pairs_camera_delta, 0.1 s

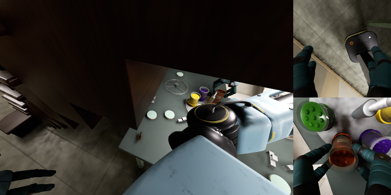R 449 -31 612, 0 70 72, -86 -37 36, 38, tips 19 -27 130, 19 28 131, -19 27 130, -19 -26 130. L -351 271 284, 0 69 72, 89 -33 31, 112, tips 19 66 131, 19 -66 131, -19 -66 131, -19 66 131. Base. Head -47 46. Camera 513, 0 -69 -72

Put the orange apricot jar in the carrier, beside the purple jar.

R: position x=+0 y=+12 z=+13 grip=-15 thumb thumb_x=-1 thumb_y=+13 thumb_z=-3 index index_x=+2 index_y=-19 index_z=-6 middle middle_x=+2 middle_y=-20 middle_z=-6 ring ring_x=+2 ring_y=+19 ring_z=-6 | L: position x=+0 y=+0 z=+0 | base forward=+0 left=+0 turn_left=+0.0 | head pan=+0.1 tilt=+0.0
